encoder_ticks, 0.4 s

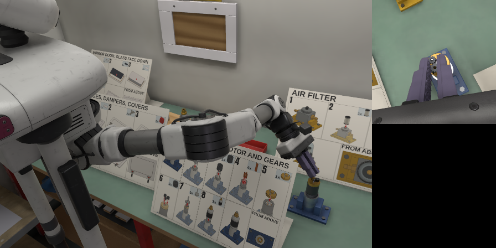R joints 78 106 -109 92 -115 86 114, 676 -465 977, -7 -68 -73, -99 12 -1, 9. Torso joints 676. Base. Camera -69 -676 1638, 61 58 -55, 65 -76 -9
2931,3258,808,3096,741,3030,3350,9,676,0,0,2048

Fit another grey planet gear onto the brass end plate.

2929,3252,803,3095,735,3027,3355,0,676,0,0,2048
